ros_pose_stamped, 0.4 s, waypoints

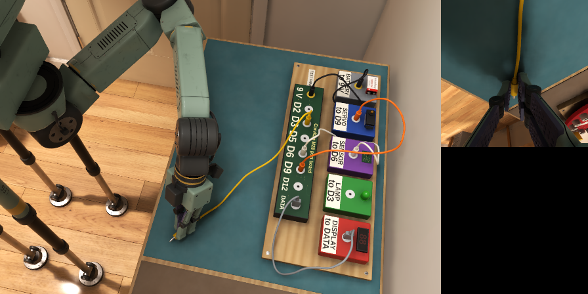R 560 -149 881, -8 -40 -91, 81 -56 17, 11. Base. Camera 712 -429 1786, -11 47 -88, 98 21 -1
pose: {position: {x: 0.5595, y: -0.1486, z: 0.8806}, orientation: {x: 0.874, y: 0.439, z: -0.127, w: 0.163}}
gripper: {position: 0.0105}
base: {forward: 0.0000, left: 0.0000, turn_left: 0.000}

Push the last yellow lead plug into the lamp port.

pose: {position: {x: 0.5949, y: -0.1355, z: 0.9545}, orientation: {x: 0.890, y: 0.443, z: -0.029, w: 0.104}}
gripper: {position: 0.0000}
base: {forward: -0.0001, left: 0.0000, turn_left: 0.000}
